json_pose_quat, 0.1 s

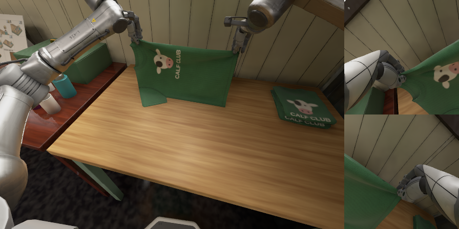R 745 -177 232, 26 -4 -96, 96 -12 27, 0, tips 18 48 132, 24 61 135, 6 60 135, -11 55 131. L 798 250 232, 27 -4 -96, -96 12 -27, 0, tips 18 -47 132, 24 -63 135, 7 -64 135, -11 -57 131. Base. Head 7 46. Camera 136 10 462, 69 8 -72, 12 -99 0
{"right": {"position": [0.745, -0.177, 0.232], "rotation": [0.101, 0.743, 0.655, 0.087], "gripper": 0.000, "thumb": [0.018, 0.048, 0.132], "index": [0.024, 0.061, 0.135], "middle": [0.006, 0.060, 0.135], "ring": [-0.011, 0.055, 0.131]}, "left": {"position": [0.798, 0.250, 0.232], "rotation": [0.087, -0.655, 0.743, -0.104], "gripper": 0.000, "thumb": [0.018, -0.047, 0.132], "index": [0.024, -0.063, 0.135], "middle": [0.007, -0.064, 0.135], "ring": [-0.011, -0.057, 0.131]}, "base": [0.000, 0.000, 0.000], "head": [0.120, 0.799]}

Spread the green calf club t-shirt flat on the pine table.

{"right": {"position": [0.755, -0.182, 0.258], "rotation": [0.109, 0.744, 0.652, 0.098], "thumb": [0.020, 0.071, 0.120], "index": [0.022, 0.044, 0.128], "middle": [0.006, 0.052, 0.131]}, "left": {"position": [0.809, 0.244, 0.258], "rotation": [0.097, -0.654, 0.742, -0.111], "thumb": [0.020, -0.070, 0.121], "index": [0.022, -0.046, 0.128], "middle": [0.006, -0.055, 0.131], "ring": [-0.011, -0.058, 0.131]}}
